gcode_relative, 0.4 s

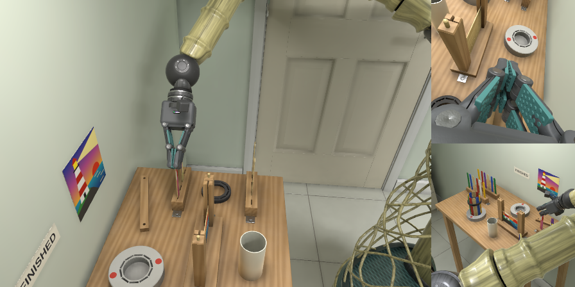R 804 -293 162, 33 63 -70, 89 -47 0, 0. Base. Camera 952 330 691, -30 -74 -60, -93 38 0

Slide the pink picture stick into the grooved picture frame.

G91 G1 X0.6 Y-0.5 Z68.5 A0.0 B0.0 C0.0 S0.0
